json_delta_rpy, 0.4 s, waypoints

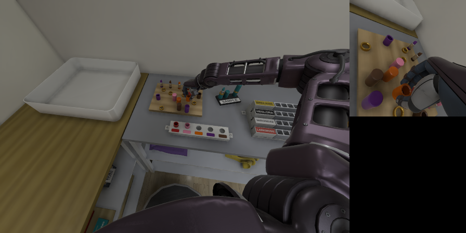R 531 -195 82, 0 0 -100, 92 40 0, 17, tips 13 23 104, 20 52 105, 5 52 105, -8 34 50, -18 34 45. Head -14 54. Camera 122 -20 526, 56 -14 -81, -25 -97 0

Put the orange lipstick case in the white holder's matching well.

{"arm": {"position": {"x": -84.8, "y": -4.6, "z": 7.6}, "rotation": {"roll": 0.0, "pitch": -0.1, "yaw": 8.0}, "grip": 0.03, "thumb": {"thumb_x": 0.7, "thumb_y": 12.9, "thumb_z": -3.5}, "index": {"index_x": -1.1, "index_y": -6.7, "index_z": -2.0}, "middle": {"middle_x": 0.8, "middle_y": -5.4, "middle_z": -2.7}, "ring": {"ring_x": 0.0, "ring_y": 0.9, "ring_z": -2.1}, "little": {"little_x": -0.1, "little_y": 0.9, "little_z": -2.0}}}
